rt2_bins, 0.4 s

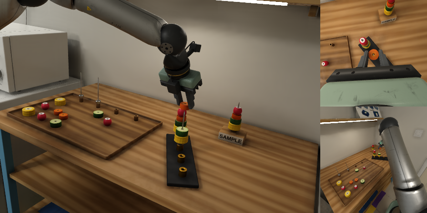R 543 -498 175, 50 -6 -87, -11 -99 0, 30. Base. Camera -179 -795 454, 82 44 -36, 49 -86 8

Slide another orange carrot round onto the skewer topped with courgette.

0 128 127 124 128 128 128 255 128 128 128
